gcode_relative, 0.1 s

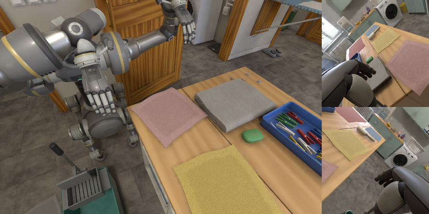R 602 66 211, 0 0 -100, 100 2 0, 80, tips 13 -7 104, 18 85 105, 3 86 105, -10 86 102, -24 85 87. L 401 448 255, 0 0 -100, -100 -2 0, 80, tips 13 7 104, 18 -85 105, 3 -86 105, -10 -86 102, -23 -85 87. Camera 982 64 563, -60 30 -74, 44 90 0

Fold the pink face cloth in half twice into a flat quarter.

T1 G91 G1 X4.5 Y13.2 Z-11.3 A-0.1 B0.1 C1.3 S61.0
T1 M100 (thumb) 0.1 3.6 -0.2
T1 M100 (index) -0.1 -3.1 -0.1
T1 M100 (middle) 0.0 -3.9 0.0
T1 M100 (ring) 0.0 -3.0 0.0
T2 G91 G1 X11.4 Y-5.8 Z-15.9 A0.0 B0.1 C0.9 S61.0
T2 M100 (thumb) 0.1 -3.6 -0.3
T2 M100 (index) -0.1 3.1 -0.1
T2 M100 (middle) 0.0 3.9 0.0
T2 M100 (ring) 0.0 3.0 0.0
